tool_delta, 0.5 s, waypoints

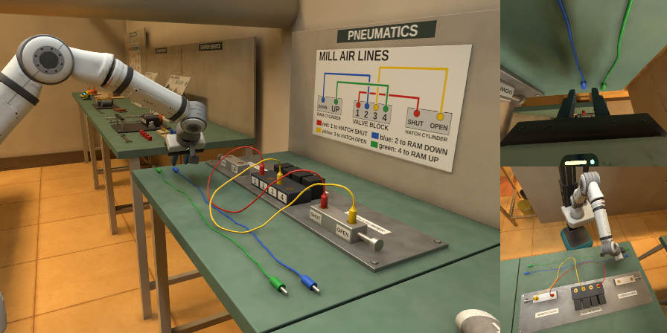R -223 309 1145, -32 72 62, -89 0 -46, 29. Camera 362, 0 27 96, 100 -1 0

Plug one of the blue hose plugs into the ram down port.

R490501562499500499500
